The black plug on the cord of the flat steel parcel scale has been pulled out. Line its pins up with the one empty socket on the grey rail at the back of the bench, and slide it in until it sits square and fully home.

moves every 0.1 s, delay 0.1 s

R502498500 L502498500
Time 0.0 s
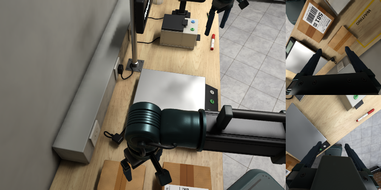C554 R578658442500600500582500557080e599595427 L503658293501600499418500443080e528595291

R501498500501500501500 L500498502501495501500
R500498500502500503500 L498498505502488502500
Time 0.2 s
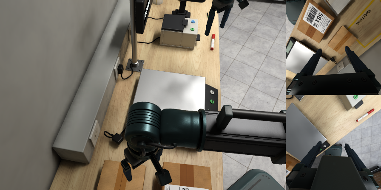C554 R578658442500600501582500557080e599595427 L503658293501600500419500442080e528595291

R499498501503500505500 L497498509504480503500
R499497502504500506500 L495497513506473504500
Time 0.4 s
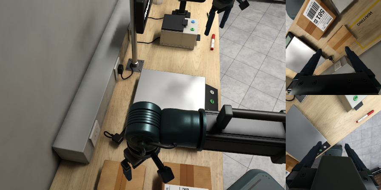C554 R578658442497600503582501557080e600595426 L502658295499600502426500433080e528595291

R499497502505500506500 L493496515507469505500
R498496502505500507500 L493496515508467504500
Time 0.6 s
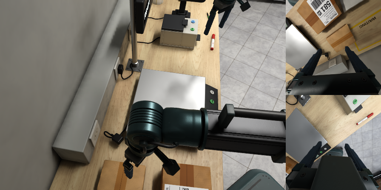C554 R577658442492600506582503558080e602595425 L501658298494600506443501418080e529595291

R497495502506500508500 L493495515510466503500
R498494503506500508500 L493494516511465503500
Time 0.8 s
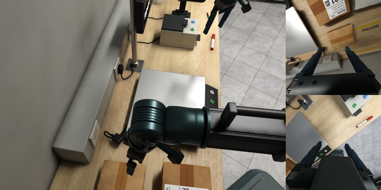C554 R576657443487599510582505558080e604595423 L499657301490599510466506406080e530595292

R498494502505500507500 L493494516511465502500
R498493503505500507500 L493493515512466501500
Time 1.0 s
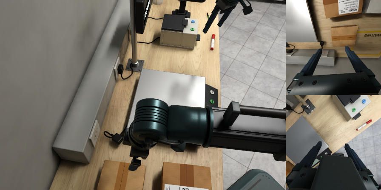C554 R575656444481597514581507558080e607595421 L497656305484598515492513401080e531595293

R498492502506500508500 L492493515513467500500
R499491502506500508500 L493492515514467499500
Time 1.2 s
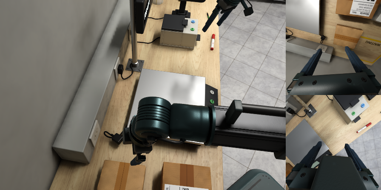C554 R575655444476595518581509558080e609595419 L495655309479596519517522404080e532595293

R499491502506500508500 L493491515515467499500
R499491502505500507500 L494490515516467498500
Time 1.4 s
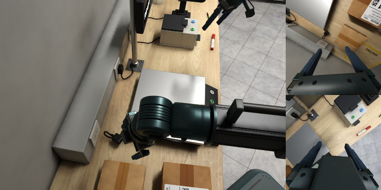C554 R574653445470593522580511559080e612595417 L493654312475594523540532414080e533595294

R500490501505500507500 L494490515517468497500
R500489501506500508500 L494490514517469496500
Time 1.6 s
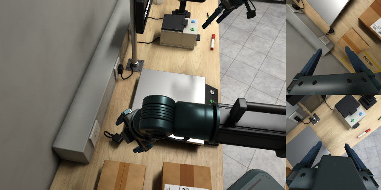C554 R573652445466590526579513559080e615595415 L491652315470591528561540432080e534595294

R500488501506500508500 L494489514518469496500
R500488501505500507500 L494488514519469495491
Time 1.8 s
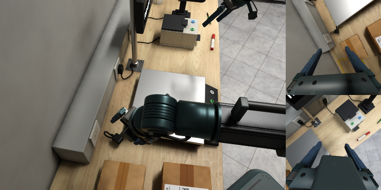C554 R573649445460587530579515560080e618595413 L490651319466589532576546454080e535595295

R500487501505500507500 L495488515520470494500
R500486501506500508500 L495487514520471494481
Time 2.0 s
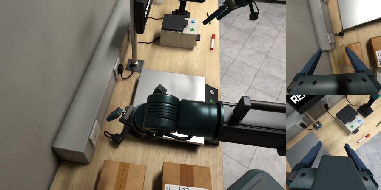C554 R573647446456583533578517561080e620595411 L488649322462585536586547480080e536595295

R501486500506500508500 L495486513521471493500
R501486499506500507500 L495486513522472493486
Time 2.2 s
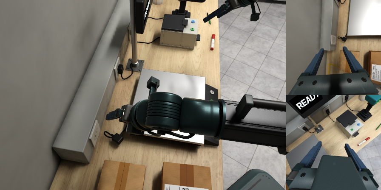C554 R573644446451579537577519561080e623595409 L487646325458581540590544506061e537595296

R501485499506500508500 L495486513522473492500
R502485500505500508500 L496485512523474491491
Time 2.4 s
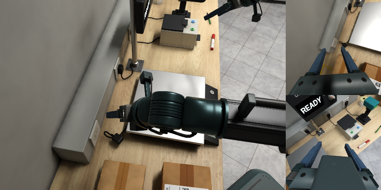C554 R572642446447574540576520562080e626595407 L485643328454577543588535532052e538595297

R503484500505500508500 L497484512524474491500
R503484499506500508500 L497484512525475490500
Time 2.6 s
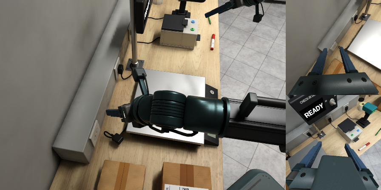C554 R572639446443570543574522563080e628595405 L484641331450573547581521555043e539595297

R504484498506500507500 L497484511524478490500
R503485498505500506500 L498486509521481491500
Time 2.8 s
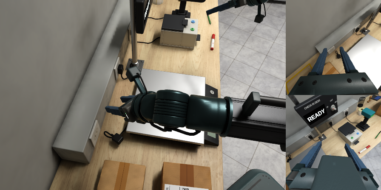C554 R573636446439564546573524564080e631595403 L483638334446568550570503571043e540595298

R503487498503500505500 L500488507517485492500
R503490499502500504500 L500490505512489495500
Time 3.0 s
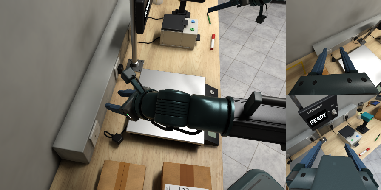C554 R573633445436560548572525565080e633595401 L482635336444564553560487579043e541595298

R503494499502500502500 L501493503507494497500
R502497499
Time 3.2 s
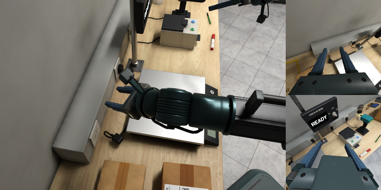C554 R574631445435558549571525565080e635595400 L482634337442562553553479582043e542595299

hold
L501498499
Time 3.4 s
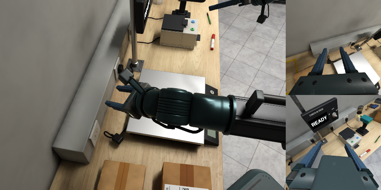C554 R573631445435557549571525565080e635595400 L482634337442561554553477582043e542595299

hold
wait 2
R503498499
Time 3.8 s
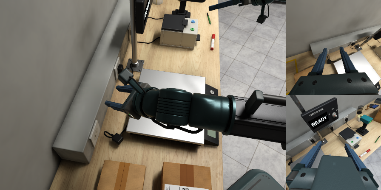C554 R573631445435557549571525565080e635595400 L482634337442561554553477582043e542595299

hold
R503498500
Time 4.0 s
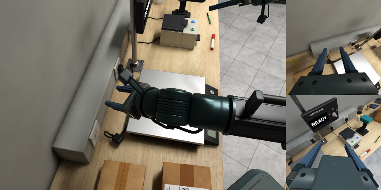C554 R574631445435557549571525565080e635595400 L482634337442561554553477582043e542595299

hold
hold
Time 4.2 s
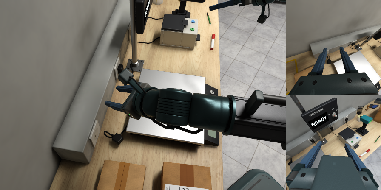C554 R574631445435557549571525565080e635595400 L482634337442561554553477582043e542595299

hold
R502499499 L502499499
R502502499e500504500 L502502499e501504500
R502507499e500509500 L502506500e501509500
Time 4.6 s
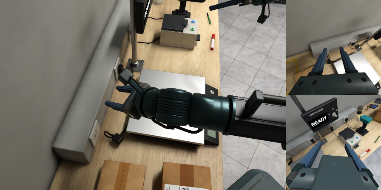C554 R574631445435557549571525565080e635595400 L482634337443562554553478582043e542595299

R501511500e500513500 L502510500e501513500
R501514500e500516500 L502514500e500516500
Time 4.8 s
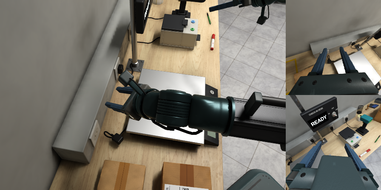C554 R574633445435557549571525565080e635597400 L482635337442561554553477582043e542597299

R502518499e500519500 L501518499e500519500
R502522499e500521500 L501521499e499521501
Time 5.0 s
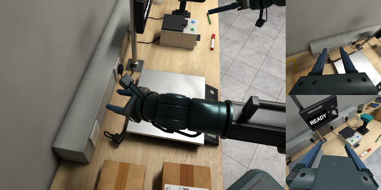C554 R574636445435557549571525565080e635600400 L482639337442561554553477582043e542600299

R502525500e498521502 L502524499e499521501
R502525500e498521502 L502524500e499521502
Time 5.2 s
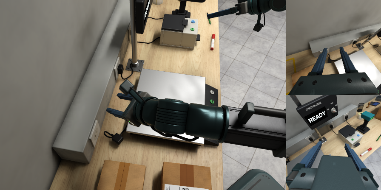C554 R574641445435558549571525565080e635605400 L482644337443562554553478582043e542605299

R502523500e499521501 L502523500e499521501
R501523499e499521500 L502523500e499521501
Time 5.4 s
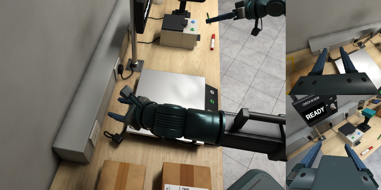C554 R574647445435559549572525565080e635610400 L482649337443563553553478582043e542610299

R501524499e499522501 L502523499e499522501
R502523499e500521500 L501523499e499521500
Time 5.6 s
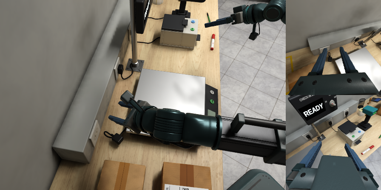C554 R574652445435559549572525565080e635615400 L482655337443563553552478582043e542615299

R502522500e500521500 L501522499e500521500
R502522500e500522501 L502522500e500522500
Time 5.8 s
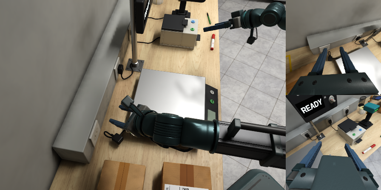C554 R574657445435559549572525565080e635620400 L482660337443563553552478582043e541620299

R501523500e500522501 L502522500e500522500
R501523499e499521500 L502522500e500521500
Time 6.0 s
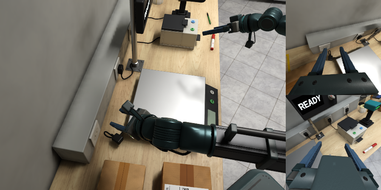C554 R574662445435559549572525565080e635625400 L482665337443563553552478582043e541625299

R502523499e500521500 L501522499e500521500
R502523499e500521500 L501523499e499521500
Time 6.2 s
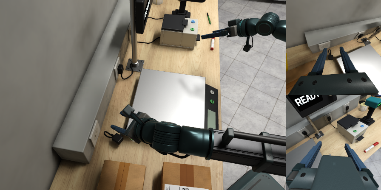C554 R574667445435559549572525565080e635630400 L482670337443563553552478582043e542630299

R502523500e500521501 L502523500e500521500
R501523500e500521501 L502523500e500521501
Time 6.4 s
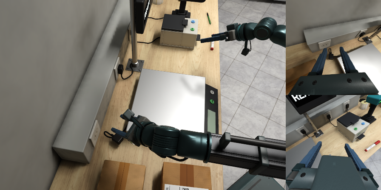C554 R574672445435559549572525565080e635635400 L482675337443563553552478582043e541635299

R501522500e500521500 L502522500e500521500
R502522499e500521500 L501522499e500521500
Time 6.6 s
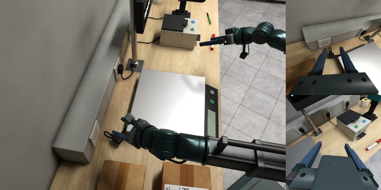C554 R574677445435559549572525565080e635640400 L482680337443563553552478582043e541640299

R502522499e500521500 L501521499e500521500
R501523500e500521501 L501522499e500521500
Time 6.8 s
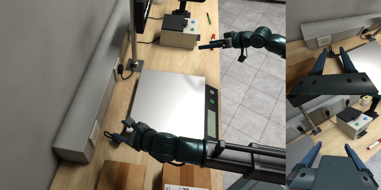C554 R574682445435559549572525565080e635645400 L482685337443563553552478582043e541645299

R501523500e499521501 L502523500e500521500
R502523500e500521500 L502522500e500521500
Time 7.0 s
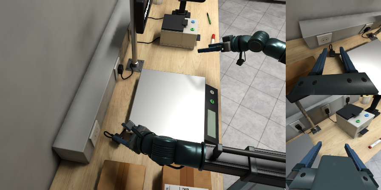C554 R574687445435559549572525565080e635650400 L482690337443563553552478582043e541650299

R502523499e500521500 L502522500e500521500
R502522499e500521500 L501522499e500521500
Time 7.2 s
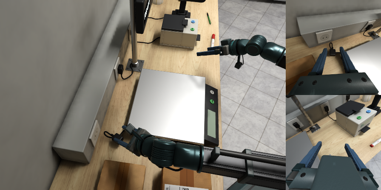C554 R574692445435559549572525565080e635655400 L482695337443563553552478582043e542655299

R501522499e500521500 L501522499e500521500
R501522500e500521501 L501522500e500521500
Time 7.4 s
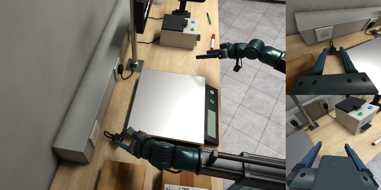C554 R574697445435559549572525565080e635660400 L482700337443563553552478582043e541660299

R501520500e500521500 L502520500e501521500
R502517500e502522499 L502516500e502522499
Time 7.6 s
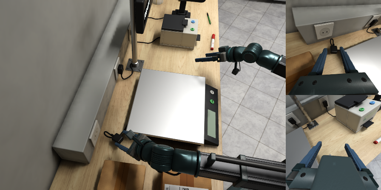C554 R574702445435559549572525565080e635665400 L482704337443563553552478582043e541665299

R502512499e502517499 L501512499e502517499
R501507499e501510500 L501507499e500510499
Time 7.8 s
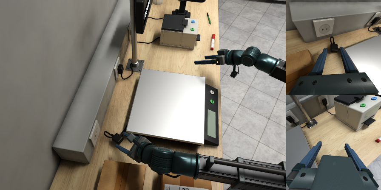C554 R574706445435558549571525565080e635670400 L482709337443562554553477582043e542670299

R501502500e500504500 Le500504500
Re500501500 L502499500
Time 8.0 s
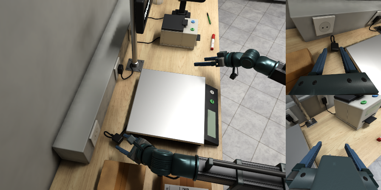C554 R574708445434557549571525565080e635672400 L482711337442561554553477582043e542672299

hold
hold
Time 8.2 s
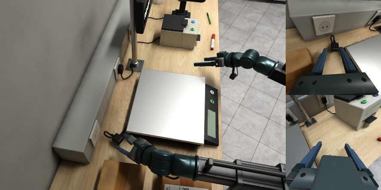C554 R574708445435557549571525565080e635672400 L482711337442561554553477582043e542672299

hold
L499504504499501497500
L496509509498503493500
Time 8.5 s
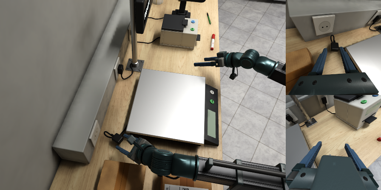C554 R574708445435557549571525565080e635672400 L482711337442562554553477582043e542672299

R501499499 L492513512497504491500
L491514512496503491500
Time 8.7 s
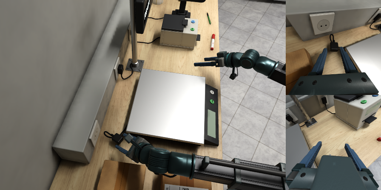C554 R574708445435557549571525565080e635672400 L481713339447565554553476581043e538672301

L493511510496502493500
L495508507496502494500
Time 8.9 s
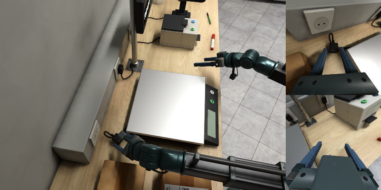C554 R574708445435557549571525565080e635672400 L478717342453571553553475581043e532672304

L497506505497502495500
L498504504497501497500
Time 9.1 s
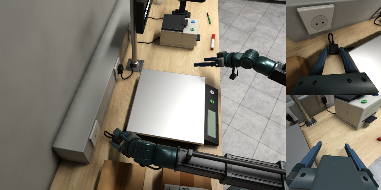C554 R574708445435557549571525565080e635672400 L477719343457574551553475581043e528672306

L499501502497501502500
L499497499495500506500
